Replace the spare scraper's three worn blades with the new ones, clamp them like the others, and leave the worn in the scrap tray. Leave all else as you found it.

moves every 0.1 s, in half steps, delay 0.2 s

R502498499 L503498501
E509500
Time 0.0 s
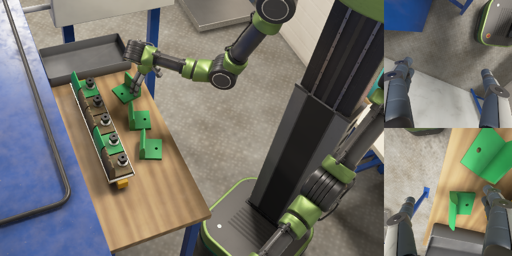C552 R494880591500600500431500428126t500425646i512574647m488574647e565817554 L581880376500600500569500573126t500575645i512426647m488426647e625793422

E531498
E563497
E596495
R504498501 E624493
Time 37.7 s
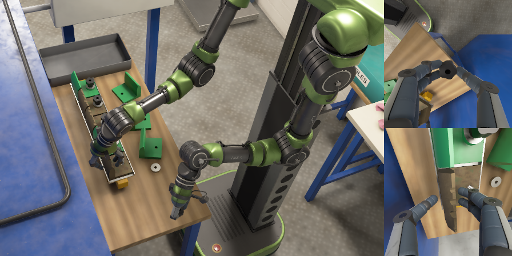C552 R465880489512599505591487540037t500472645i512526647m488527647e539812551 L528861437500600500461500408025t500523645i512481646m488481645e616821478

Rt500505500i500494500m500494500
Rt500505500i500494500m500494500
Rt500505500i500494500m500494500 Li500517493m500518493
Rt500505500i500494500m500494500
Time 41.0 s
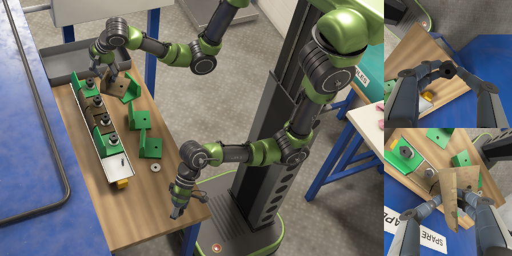C552 R458837558512599496596487474016t500483644i512516647m488516646e543817571 L528861437501600500461500408025t500522645i512480646m488480646e616821478

R490538642502542501500
R491540640502542501500
R489542639502542501500
R490544637502542501500
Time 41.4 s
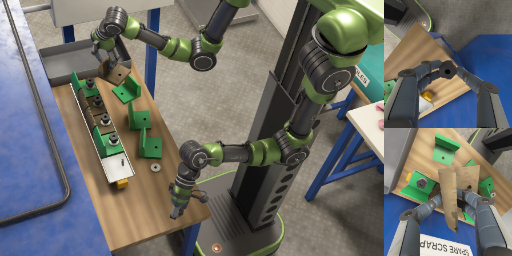C552 R456843581511599493586487451016t500483644i512516647m488516646e545818576 L528861437501600500461500408025t500522645i512480646m488480646e616821478

R490548637503540499500
R491550635502538501500
R491552635502538501500
R490552633502536501500
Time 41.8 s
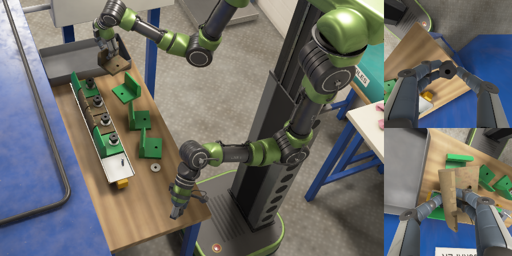C552 R453852604509599491572487432016t500483644i512516647m488516646e543817581 L528861437501600500461500408025t500522645i512480646m488480646e616821478

R490554633502534501500
R490556631502532501500
R490558631502530501500
R490562628502526501500
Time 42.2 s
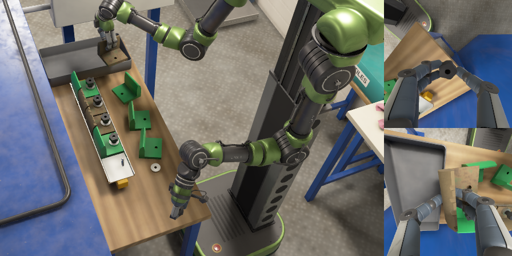C552 R451861626507599490557487419016t500483644i512516647m488516646e538816587 L528861437501600500461500408025t500522645i512480646m488480646e616821478

R489568619502524501500
R492578600502518501500
R496588573502514501500
R499594539
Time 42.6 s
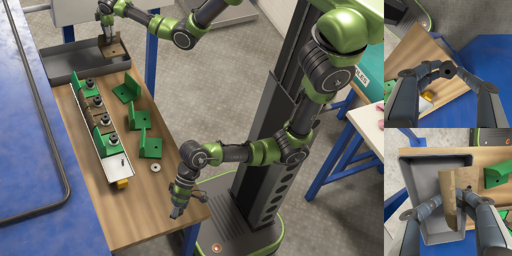C552 R449873647506599489544487411016t500483644i512516647m488516646e531811596 L528861437501600500461500408025t500522645i512480646m488480646e616821478

R501590516
R500570500
R502546496
hold
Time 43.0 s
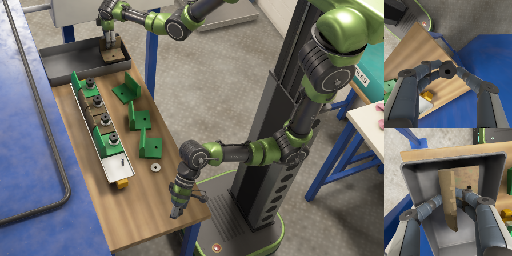C552 R449888655505599489539488409016t500483644i512516647m488516646e525807602 L528861437501600500461500408025t500522645i512480646m488480646e616821478

hold
R503498499
hold
hold
R503498499t500511496i500489496m500489496
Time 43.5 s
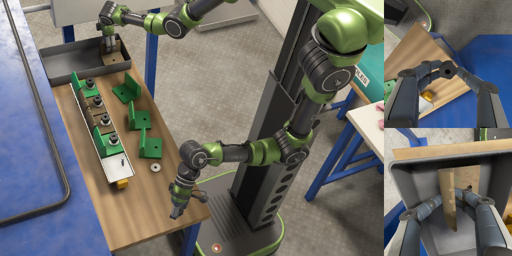C552 R449893655505599489539488409016t500483644i512516646m488516646e523805603 L528861437501600500461500408025t500522645i512480646m488480646e616821478

Rt500501500i500499500m500499500
Rt500499500i500501500m500501500
Rt500498500i500502500m500503500
Rt500497500i500503500m500503500 Lt500476489i500517494m500518494
Rt500493500i500509500m500508500
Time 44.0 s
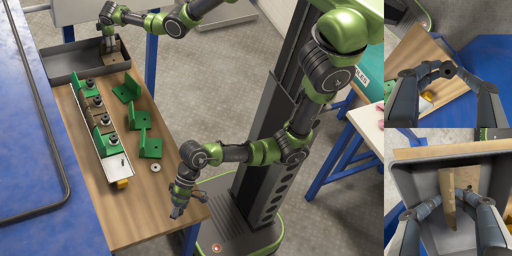C552 R449893655505599490539488409020t500481645i512518647m488518647e523805603 L528861437501600500461500408025t500522645i512480646m488480646e616821478

Rt500488501i500513500m500512500
Rt500491501i500510500
hold
Rt500498500 Lt500478491i500519493
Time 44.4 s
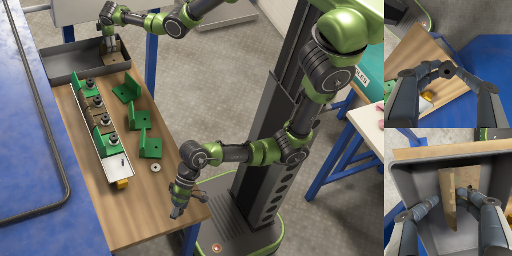C552 R449893655505599489539488409038t500472645i512527647m488527647e523805603 L528861437501600500461500408025t500521644i512479646m488479646e616821478

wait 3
R503496499
R503486499
R503464499
R504438497
